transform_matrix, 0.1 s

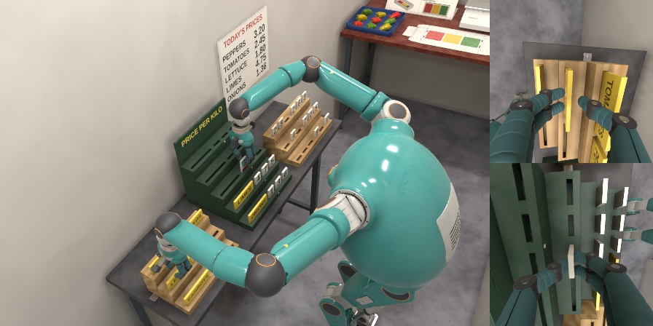R 509 45 161, 3 -1 -100, -100 -1 -3, 3, tips 0 -10 145, 12 10 146, -12 10 146. L 453 526 133, 16 0 -99, 99 -1 16, 19, tips 0 19 145, 12 -17 147, -12 -17 146. Base. Camera -150 945 1191, 43 -59 -68, -85 -53 -7
right matrix: 0.009 -0.999 0.031 0.509 -1.000 -0.009 -0.007 0.045 0.007 -0.031 -0.999 0.161; gripper: 0.003; thumb: 0.000 -0.010 0.145; index: 0.012 0.010 0.146; middle: -0.012 0.010 0.146
left matrix: 0.010 0.987 0.158 0.453 1.000 -0.009 -0.002 0.526 0.000 0.158 -0.987 0.133; gripper: 0.019; thumb: 0.000 0.019 0.145; index: 0.012 -0.017 0.147; middle: -0.012 -0.017 0.146
base: 0.000 0.000 0.000

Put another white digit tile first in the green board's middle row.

right matrix: 0.009 -0.999 0.031 0.509 -1.000 -0.009 -0.007 0.045 0.008 -0.031 -0.999 0.150; gripper: 0.000; thumb: 0.000 0.001 0.140; index: 0.012 0.001 0.142; middle: -0.012 0.000 0.142
left matrix: 0.010 0.987 0.158 0.453 1.000 -0.009 -0.002 0.526 0.000 0.158 -0.988 0.133; index: 0.012 -0.018 0.147
